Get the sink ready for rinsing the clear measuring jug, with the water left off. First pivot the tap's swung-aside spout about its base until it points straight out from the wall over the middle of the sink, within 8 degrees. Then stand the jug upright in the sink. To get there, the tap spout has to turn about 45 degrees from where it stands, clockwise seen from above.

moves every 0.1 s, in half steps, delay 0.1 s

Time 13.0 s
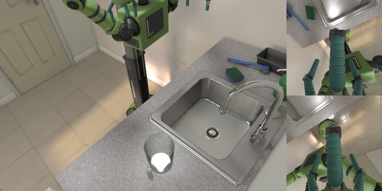C546 R472594449500600500434500425102e418572475 L554600482500600500434500425102e552570547

hold
R500510496
R501524487e490520472
R503550470500502496500e477542446
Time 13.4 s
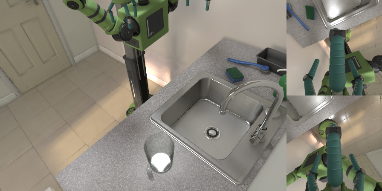C546 R472594448500600500434500425102e417573475 L554600482500600500434500425102e552570547

R506578453501504489500e465562431
R511602435503506479500
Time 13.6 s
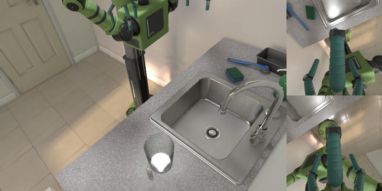C546 R472598447501600500434500425102e415576470 L554600482500600500434500425102e552570547

R515616424503510470500
R523620421504512459500
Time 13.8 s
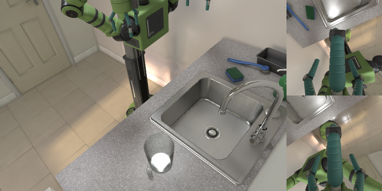C546 R473605442506600501432504426102e411583464 L554600482500600500434500425102e552570547

R528614420503514454500e443636430
R536606422503514449500e453646433
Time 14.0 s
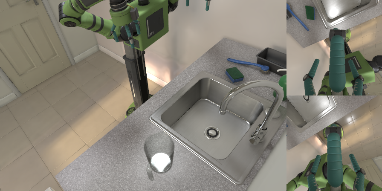C546 R474615435516599501431512429102e407593458 L554600482500600500434500425102e552570547

R541596422503516449500e465650439
R550588422504516452500e477636451
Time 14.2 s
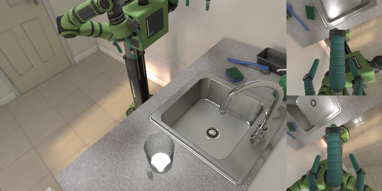C546 R476622429529596501430522432102e403604454 L554600482500600500434500425102e552570547

R558582420504514452500e482610470
R566574418504514452500e487574486
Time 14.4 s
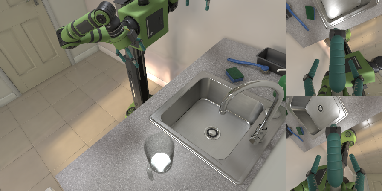C546 R480629423541591501431532435102e402614451 L554600482500600500434500425102e552570547

R573566417502514451500
R579552416502516451500
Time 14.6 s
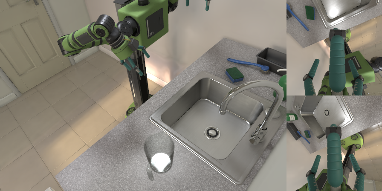C546 R485635417552585500433541438102e401618450 L554600482500600500434500425102e552570547

R586540415502516451500
R594524413502518451500
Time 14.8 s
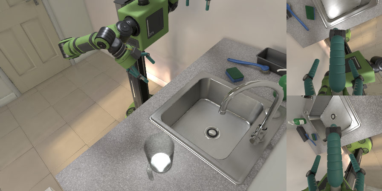C546 R491639411563578499437550440102e402620449 L554600482500600500434500425102e552570547

R603508413505518450500
R615490413504516452500
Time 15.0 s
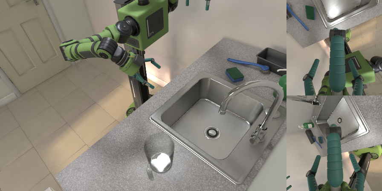C546 R498641405572569497442558443102e404623446 L554600482500600500434500425102e552570547

R623474417503514458500
R629460420502512467500
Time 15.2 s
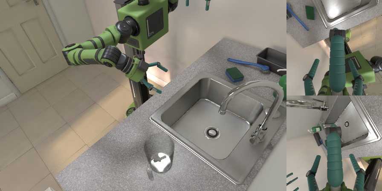C546 R506640399580560495447565446102e409628441 L554600482500600500434500425102e552570547

R631450424501508478500
R632446427
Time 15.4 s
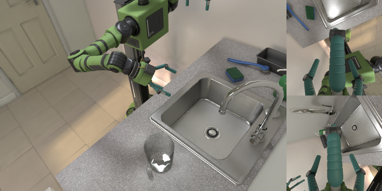C546 R513638394584554493451569447102e413632437 L554600482500600500434500425102e552570547

R635446429501504494500
R638448432
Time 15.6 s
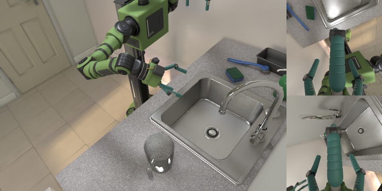C546 R525633387586550492454572448102e432639429 L554600482500600500434500425102e552570547

R642456437
R642466441
